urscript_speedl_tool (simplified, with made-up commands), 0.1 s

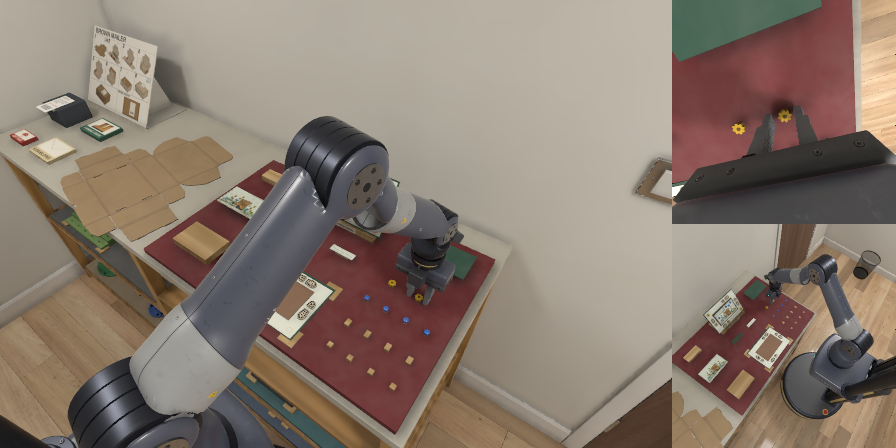R 179 724 527, 1 100 0, 80 -1 -60, 30. Base. Camera 764, -1 69 72, 100 1 0

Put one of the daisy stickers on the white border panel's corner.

speedl(in_tool([0.000, 0.000, 0.000, 0.00, 0.00, 0.00]), a=5)
rq_move(220)
set_base([0.000, 0.000, 0.00])
